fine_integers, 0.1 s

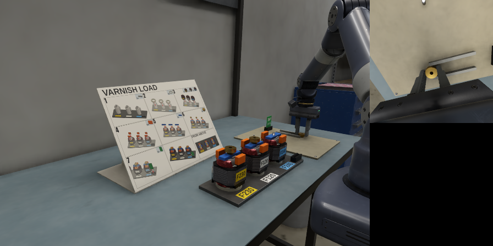R 402 -408 21, 0 0 -100, 100 3 0, 29. Base. Camera 8 691 331, 70 -67 -25, -70 -72 0
40231,-40762,2064,-21871,-22480,15,2892,0,0,0

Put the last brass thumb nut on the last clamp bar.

40154,-40376,2974,-21566,-22755,13,1989,-6,-9,-1
